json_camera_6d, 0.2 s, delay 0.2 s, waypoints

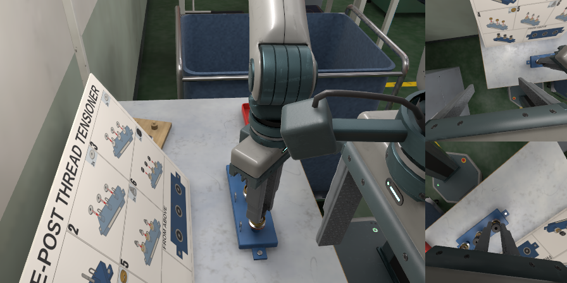R 81 114 602, -1 75 66, -66 49 -57, 25. L 129 143 313, -2 75 66, -10 -66 75, 128. Base. Camera 555, 2 -75 -66
{"right": {"position": [0.081, 0.114, 0.602], "rotation": [0.750, 0.443, -0.492, -0.662, 0.485, -0.572], "gripper": 0.025}, "left": {"position": [0.129, 0.143, 0.313], "rotation": [-0.994, 0.052, -0.094, -0.105, -0.657, 0.746], "gripper": 0.128}, "base": [0.000, 0.000, 0.000]}

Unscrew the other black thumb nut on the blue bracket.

{"right": {"position": [0.080, 0.114, 0.602], "rotation": [0.998, 0.057, -0.041, -0.069, 0.654, -0.754], "gripper": 0.000}, "left": {"position": [0.129, 0.142, 0.313], "rotation": [-0.994, 0.051, -0.095, -0.105, -0.656, 0.747], "gripper": 0.128}, "base": [0.001, 0.001, 0.000]}
